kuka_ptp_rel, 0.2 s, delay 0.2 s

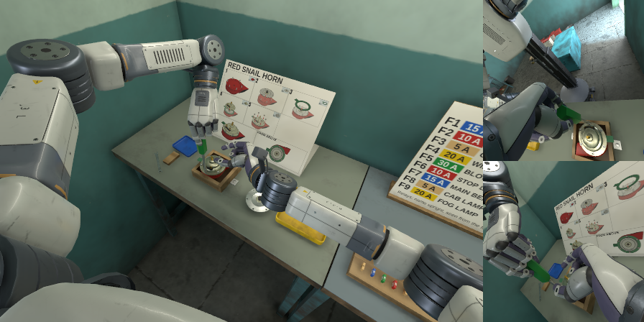R joints 54 5 -86 84 -7 -26 144, 520 272 165, -6 95 -31, 100 6 0, 23, tips 15 20 124, 16 73 126, 6 43 74, -10 40 66, -21 39 60. L joints 96 46 -107 70 123 -108 -135, 514 333 210, 0 3 -100, 94 34 1, 11, tips 16 -28 124, 15 -63 125, 6 -45 63, -10 -42 56, -22 -41 51. Torso joints 775. Base. Head 24 48. Camera 122 32 645, 61 27 -74, 41 -91 0

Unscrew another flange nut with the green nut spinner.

R: GRIP(23.1)
L: PTP_REL {A1 0.06, A2 0.01, A3 0.06, A4 0.26, A5 0.08, A6 0.04, A7 0.28}
L: GRIP(0.0)
